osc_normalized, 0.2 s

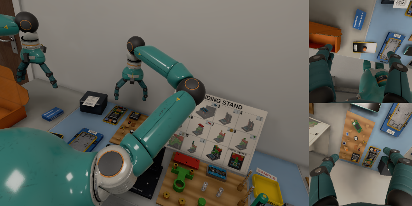R 518 -169 213, 0 0 -100, -23 97 0, 107, tips 0 -63 146, 12 61 147, -12 61 147. L 436 213 242, 0 0 -100, 0 -100 0, 126, tips 0 75 145, 12 -74 147, -12 -74 147. Base. Camera -237 -314 687, 84 4 -54, 14 -98 16

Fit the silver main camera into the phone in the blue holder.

[0.025, -0.059, -0.095, 0.005, 0.014, 0.452, -0.45, 0.000, 0.017, 0.004, 0.000, -0.048, 0.004, 0.000, -0.048, 0.004, 0.000, 0.000, 0.000, 0.000, 0.000, 0.000, -1.00, 0.000, 0.000, 0.000, 0.000, 0.000, 0.000, 0.000, 0.000, 0.000, 0.000, 0.000, 0.000]
